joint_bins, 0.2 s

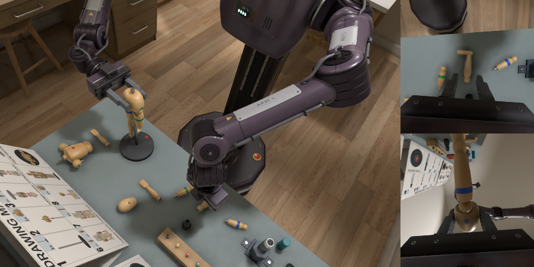R joints 74 58 -100 90 12 55 -105, 543 -96 235, 7 100 0, -100 7 -1, 46. L joints 101 17 -131 65 -68 30 -54, 563 188 66, -16 4 -99, 20 98 0, 38. Torso joints 722. Base. Camera 886 284 827, -52 -26 -81, -60 79 13

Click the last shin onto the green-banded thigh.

128 128 128 128 128 128 128 85 126 128 128 127 129 127 128 89 128 128 128 128
